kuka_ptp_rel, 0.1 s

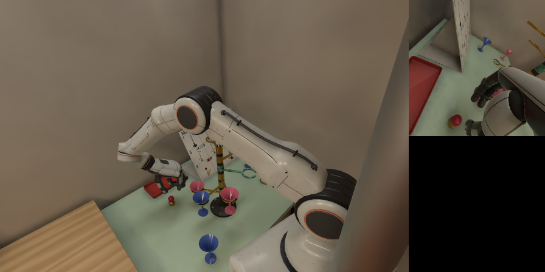R joints -26 55 72 -58 90 110, 665 163 110, 1 1 -100, -9 -100 -1, 41, tips 22 36 176, 33 100 178, 9 97 177, -14 57 93, -30 55 84. Torso joints 576. Base. Camera -106 367 790, 78 -41 -48, -51 -86 -9

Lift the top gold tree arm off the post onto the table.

PTP_REL {A1 0.66, A2 -1.57, A3 0.77, A4 0.51, A5 2.89, A6 0.54}
GRIP(42.6)
SET_index({index_x -0.7, index_y -0.4, index_z -1.0})
